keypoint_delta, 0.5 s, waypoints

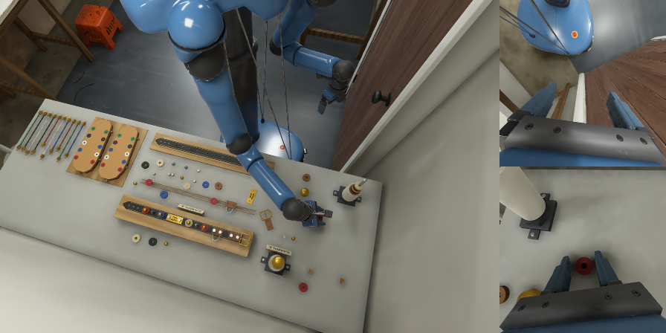R 236 1133 202, 57 82 3, 4 1 -100, 45. L 309 1078 689, 0 100 0, 80 0 59, 94. Base. Camera 1953, -4 94 35, 100 4 0

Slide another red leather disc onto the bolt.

R500503501502500475500499519 L500500500 B500500500
